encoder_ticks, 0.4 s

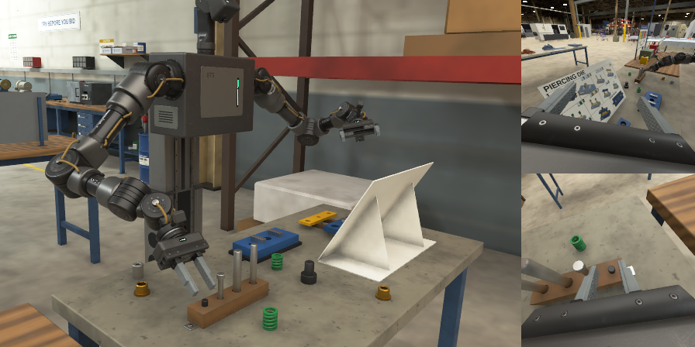R joints -1 49 -6 96 -21 -34 -120, 563 -525 72, 79 -10 -60, -13 -99 0, 36. L joints 11 54 7 113 -53 20 -134, 512 308 326, 51 -85 -16, -85 -47 -22, 110. Torso joints 831. Camera 1187 -1156 506, -59 78 -21, 79 61 4
2038,2604,1985,3142,1808,1667,686,36,2172,2658,2125,3333,1441,2276,522,110,831

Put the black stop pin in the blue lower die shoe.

2062,2577,1975,3085,1822,1694,643,24,2171,2658,2126,3334,1441,2276,523,110,831
